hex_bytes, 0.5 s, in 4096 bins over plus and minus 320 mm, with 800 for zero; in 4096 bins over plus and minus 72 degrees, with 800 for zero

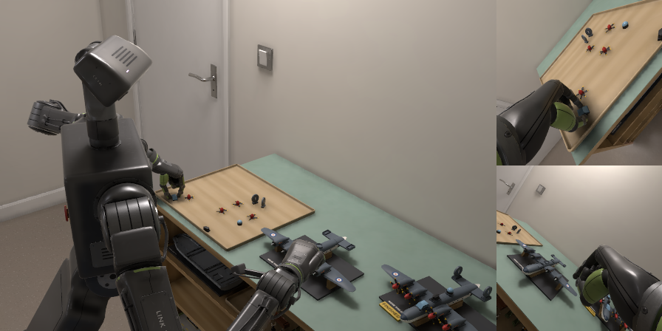R 141 809 1085, 29 76 58, 35 -65 67, 0, tips 21 44 80, 18 48 124, 6 44 74, -10 40 66, -22 38 59. L -244 948 1661, 4 100 1, -95 4 -32, 7, tips 15 -31 125, 15 -63 126, 7 -43 75, -10 -40 66, -22 -39 60. Base. Camera 969, 0 45 89, 100 -1 0

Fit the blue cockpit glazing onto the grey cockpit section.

800800800800800800FFF800800800800800800800800800800800800800800800800800800800800800FFF8067C57E980883A7EC8008007F18057FE7ED8058017F2800800800
